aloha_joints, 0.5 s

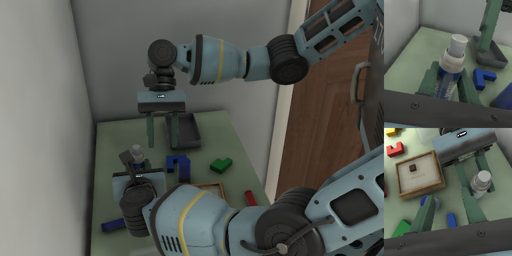R joints 44 6 -22 65 59 -94 99, 490 -65 870, -16 63 -76, 97 23 -1, 44. L joints 38 0 -27 44 101 -47 79, 544 -33 816, 37 -90 -25, -93 -38 0, 30. Torso joints 519. Base. Camera 261 620 1405, 19 -80 -57, -98 -22 -1
[0.664, 0.007, -0.476, 0.769, 1.766, -0.817, 1.380, 0.27, 0.775, 0.112, -0.389, 1.134, 1.028, -1.648, 1.726, 0.40, 0.519, 0.000, 0.000, 0.000]

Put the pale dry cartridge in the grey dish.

[0.664, 0.007, -0.477, 0.768, 1.765, -0.816, 1.381, 0.00, 0.797, 0.083, -0.192, 0.929, 1.223, -1.568, 1.598, 0.40, 0.518, 0.000, 0.000, 0.000]
